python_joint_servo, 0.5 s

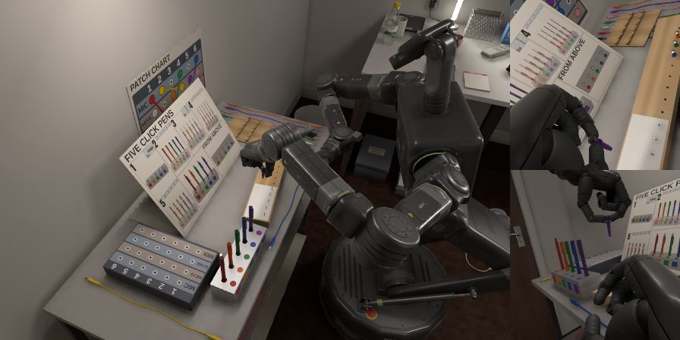R joints 80 34 -98 135 -23 -45 137, 376 112 855, 3 89 -45, 86 20 46, 4, tips 17 33 106, 18 61 108, 6 43 74, -10 40 66, -21 39 60. L joints 133 54 -104 104 111 -58 -2, 526 168 953, 0 -1 -100, -63 78 -1, 0, tips 17 -35 106, 19 -55 108, 6 -44 64, -10 -42 57, -22 -41 52. Torso joints 146. Base. Camera 442 915 1695, 10 -71 -70, -99 -14 0
right.servo_j([1.392, 0.591, -1.712, 2.348, -0.403, -0.793, 2.392])
right.gripper.move(0.004)
right.move_thumb(0.017, 0.033, 0.106)
right.move_index(0.018, 0.061, 0.108)
right.move_middle(0.006, 0.043, 0.074)
right.move_ring(-0.010, 0.040, 0.066)
right.move_little(-0.021, 0.039, 0.060)
left.servo_j([2.317, 0.934, -1.823, 1.815, 1.937, -1.008, -0.042])
left.gripper.move(0.000)
left.move_thumb(0.017, -0.035, 0.106)
left.move_index(0.019, -0.055, 0.108)
left.move_middle(0.006, -0.044, 0.064)
left.move_ring(-0.010, -0.042, 0.057)
left.move_little(-0.022, -0.041, 0.052)
torso.move(0.146)
base.move(0.000, 0.000, 0.000)

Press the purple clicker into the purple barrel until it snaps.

right.servo_j([1.391, 0.592, -1.713, 2.348, -0.405, -0.792, 2.393])
right.move_thumb(0.018, 0.033, 0.107)
right.move_middle(0.006, 0.044, 0.074)
left.servo_j([2.261, 1.048, -1.734, 1.539, 2.135, -1.262, -0.555])
left.move_thumb(0.018, -0.039, 0.104)
left.move_index(0.020, -0.051, 0.106)
left.move_middle(0.006, -0.044, 0.065)
left.move_ring(-0.010, -0.043, 0.057)
